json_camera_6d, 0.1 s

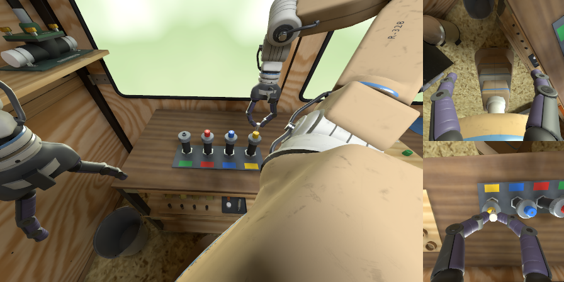R 175 -66 526, 0 80 61, -99 -7 10, 10, tips 0 -14 146, 0 13 146. L -254 121 286, 0 71 71, 62 -56 56, 126, tips 0 75 146, 0 -74 147. Base. Head -52 45. Camera 541, 0 -70 -71
{"right": {"position": [0.175, -0.066, 0.526], "rotation": [-0.127, 0.601, -0.789, -0.992, -0.074, 0.103], "gripper": 0.010, "thumb": [0.000, -0.014, 0.146], "index": [0.000, 0.013, 0.146]}, "left": {"position": [-0.254, 0.121, 0.286], "rotation": [-0.788, -0.437, 0.434, 0.616, -0.558, 0.556], "gripper": 0.126, "thumb": [0.000, 0.075, 0.146], "index": [0.000, -0.074, 0.147]}, "base": [0.000, 0.000, 0.000], "head": [-0.907, 0.786]}

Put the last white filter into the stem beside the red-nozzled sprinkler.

{"right": {"position": [0.117, -0.068, 0.531], "rotation": [-0.240, 0.586, -0.774, -0.970, -0.168, 0.173], "gripper": 0.000, "thumb": [0.000, -0.005, 0.142], "index": [0.000, 0.000, 0.141]}, "left": {"position": [-0.254, 0.121, 0.286], "rotation": [-0.788, -0.437, 0.435, 0.616, -0.557, 0.557], "gripper": 0.126, "thumb": [0.000, 0.075, 0.146], "index": [0.000, -0.074, 0.147]}, "base": [0.000, 0.000, 0.000], "head": [-0.906, 0.786]}
